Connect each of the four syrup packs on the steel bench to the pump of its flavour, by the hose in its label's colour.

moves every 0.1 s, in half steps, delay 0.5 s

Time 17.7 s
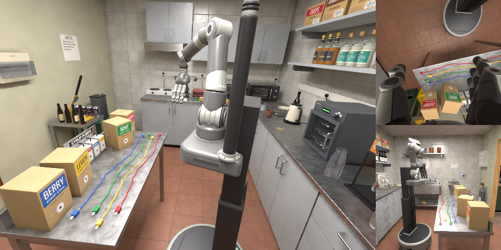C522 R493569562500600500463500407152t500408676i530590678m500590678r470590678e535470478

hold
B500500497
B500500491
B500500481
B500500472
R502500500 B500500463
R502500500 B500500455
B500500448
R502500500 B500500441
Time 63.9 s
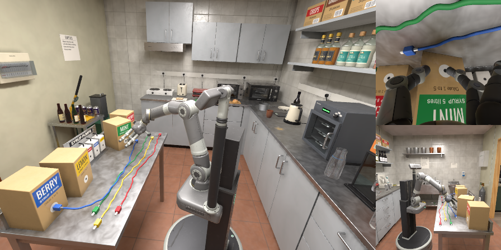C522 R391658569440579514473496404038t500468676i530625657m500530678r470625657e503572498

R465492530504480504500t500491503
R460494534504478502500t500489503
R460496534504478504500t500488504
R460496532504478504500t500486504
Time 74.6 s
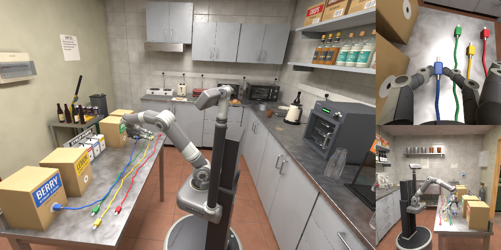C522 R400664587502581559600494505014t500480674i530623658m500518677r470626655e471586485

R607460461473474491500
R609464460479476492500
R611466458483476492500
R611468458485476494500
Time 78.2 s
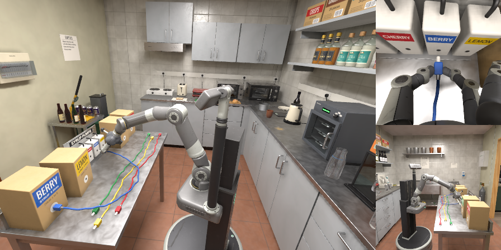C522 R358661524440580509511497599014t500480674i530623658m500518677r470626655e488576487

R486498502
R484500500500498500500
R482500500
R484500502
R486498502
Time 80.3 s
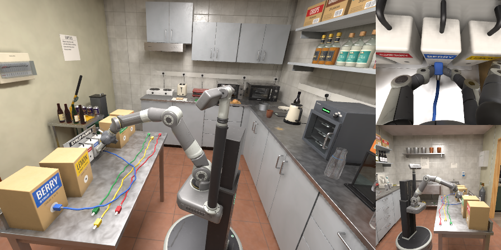C522 R349660524441580509511497599014t500481674i530623658m500518677r470626655e480580488

R496500500
R502500500
R504500500
hold
hold
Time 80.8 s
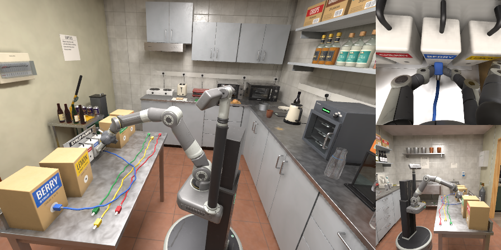C522 R349660524441580509511497599014t500481674i530623658m500518677r470626655e480580488

Rt500518492i500502498m500470486
R500500500t500500499i500501500m500499500
Rt500499500m500501500
Rt500498500i500501499m500502500
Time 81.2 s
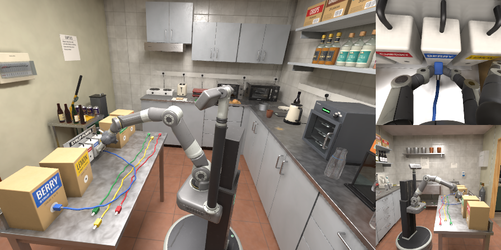C522 R350660524440579509511497599014t500480674i530623658m500518677r470626655e482579488

Rt500497500i500499501m500503500
R500500500t500492500i500501500m500508500
Rt500490501i500501499m500510500r500499501
Rt500493501m500507500
hold
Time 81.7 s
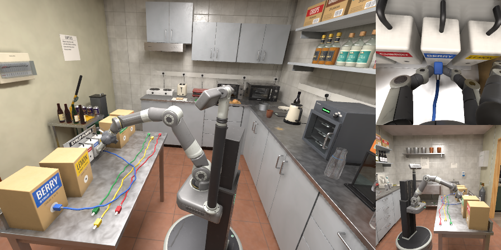C522 R350660524440579509511497599018t500478674i530623659m500520678r470626655e482579488

Ri500503497r500499501
hold
hold
hold
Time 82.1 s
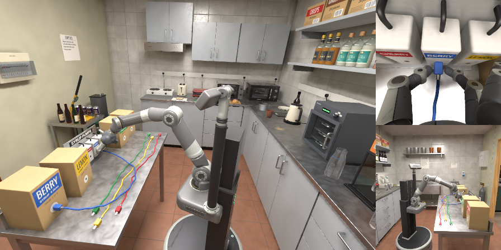C522 R350660524440580509510497599035t500470675i530623659m500528678r470626656e482579488

hold
R512498499
R534494498
R561486495
R583482493
R599480493
R614478492
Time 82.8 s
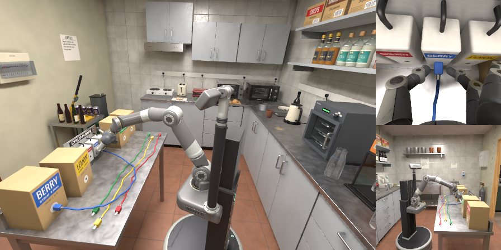C522 R350660524440580509510497599038t500469675i530622659m500530678r470625657e482579488

R621476493498502496500
R623476495497506494500
R617480513495514491500
R608484544493526487500
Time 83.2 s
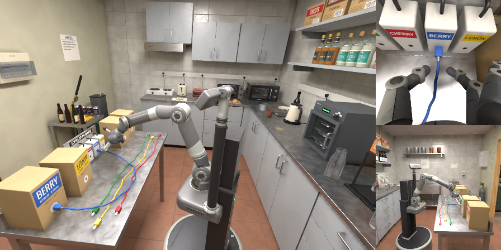C522 R368657523439579509510496599038t500469675i530622659m500530678r470625657e498572485

R593488572492536481500
R576492593490542477500
R563494605490548477500
R554496614492554479500
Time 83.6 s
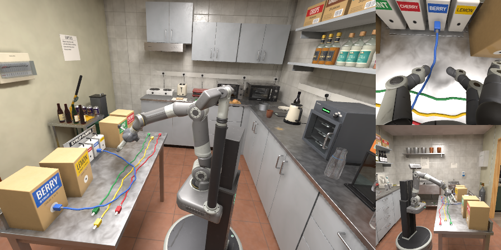C522 R391652522441580510514497599038t500468675i530622659m500530678r470625657e517567483

R548494616494556481500
R544494615498558484500
R544492615503560488500
R542492613509560493500
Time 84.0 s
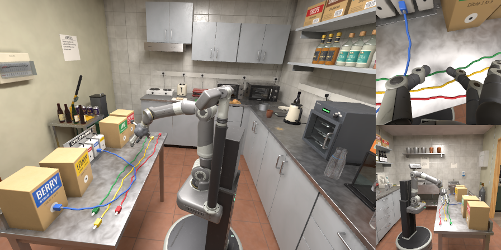C522 R411650539456588519540500591038t500468675i530622659m500530678r470625657e528566481

R544492613514558498500
R546492614520556498500
R548492616522554500500
R548498616524550501500e446516518
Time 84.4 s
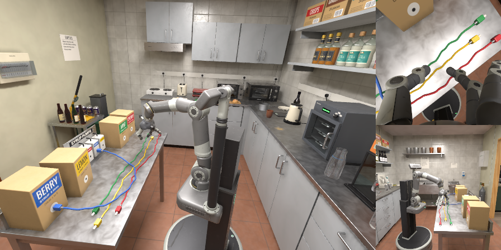C522 R422649564477593530574497567038t500468675i530622659m500530678r470625657e518567485

R544510611524544501500e444520520
R536524598522536502500
R524540577518528502500
R505552547514520502500
